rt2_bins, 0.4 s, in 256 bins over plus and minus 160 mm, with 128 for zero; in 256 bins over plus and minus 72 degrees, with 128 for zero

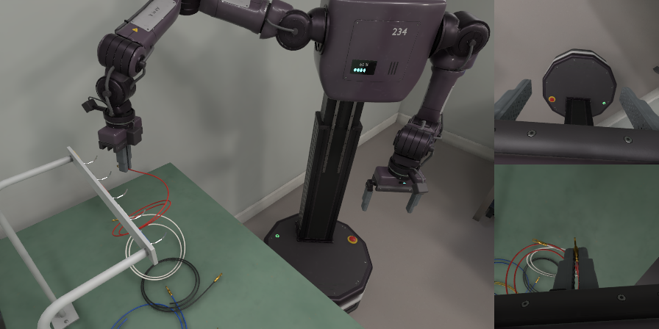R 358 -646 221, 9 -9 -99, -97 23 -11, 5. L 357 48 119, 0 0 -100, 0 -100 0, 110. Camera 1001 -313 741, -79 -3 -61, -5 100 2

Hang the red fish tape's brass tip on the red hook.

0 140 123 193 121 122 128 255 128 128 128 128 128 128 0
